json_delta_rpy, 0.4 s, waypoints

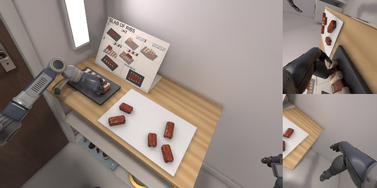R 445 -390 262, 0 0 -100, 100 0 0, 96, tips 15 -12 123, 21 106 124, 4 106 125, -13 107 122, -28 104 102. L 534 303 48, 63 -3 -77, -3 100 -6, 8, tips 15 -30 124, 16 -61 125, 7 -45 64, -10 -43 56, -22 -42 51. Base. Camera 155 -128 669, 59 29 -75, 56 -82 12

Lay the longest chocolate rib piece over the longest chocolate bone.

{"right": {"position": {"x": 0.0, "y": -0.4, "z": -0.1}, "rotation": {"roll": 0.0, "pitch": -0.1, "yaw": 0.0}}, "left": {"position": {"x": 2.3, "y": -10.5, "z": 22.0}, "grip": 0.09, "thumb": {"thumb_x": 0.2, "thumb_y": -0.3, "thumb_z": 0.0}, "index": {"index_x": 0.0, "index_y": -1.4, "index_z": 0.0}, "middle": {"middle_x": 0.0, "middle_y": 2.5, "middle_z": 8.4}, "ring": {"ring_x": 0.1, "ring_y": 4.0, "ring_z": 7.1}, "little": {"little_x": 1.1, "little_y": 3.3, "little_z": 7.8}}, "base": {"forward": -0.1, "left": 0.0, "turn_left": 0.0}}
